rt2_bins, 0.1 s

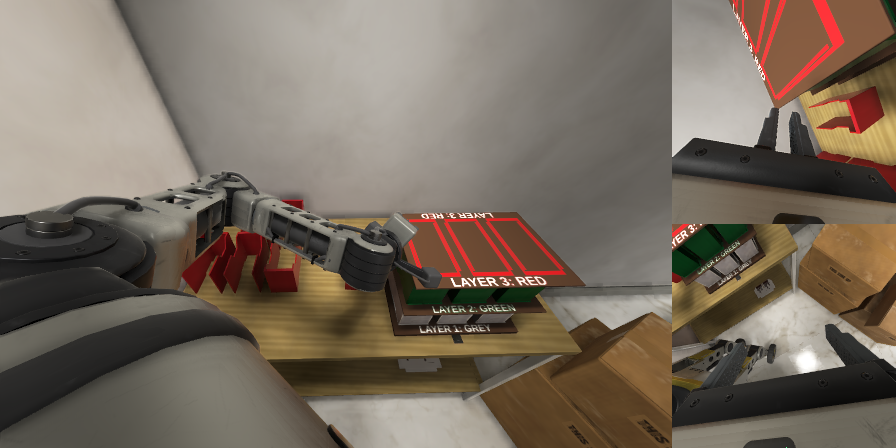R 267 -362 405, 37 14 -92, 36 -93 0, 110. L 449 156 288, 84 12 -52, -53 30 -79, 17. Base. Head 38 43. Camera 105 51 636, 58 45 -68, 62 -79 0

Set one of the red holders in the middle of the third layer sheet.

0 128 128 128 128 128 128 0 127 149 121 133 144 121 217 128 128 128 128 128
